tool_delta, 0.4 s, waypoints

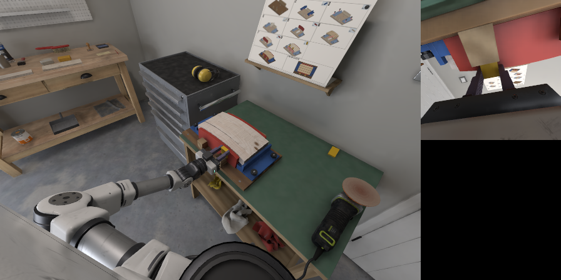R 61 563 498, 76 0 65, -65 0 76, 33. Base. Head 22 45. Camera 661, 0 71 71, 100 0 0

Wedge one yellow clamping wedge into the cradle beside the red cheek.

R511500501500500500467 B500500500 E500500
